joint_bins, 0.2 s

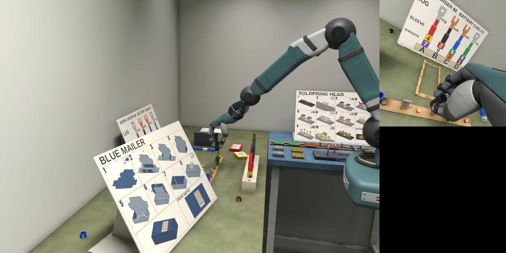R joints 3 22 112 8 10, 620 -12 951, 3 10 -99, 98 -19 1, 10, tips 15 35 124, 24 59 125, 7 60 125. Torso joints 592. Base. Camera 216 1156 1339, 40 -88 -25, -91 -41 0

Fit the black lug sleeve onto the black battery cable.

130 101 148 136 130 0 128 128 128 128 128 128 128 128 128 128 128 128 128
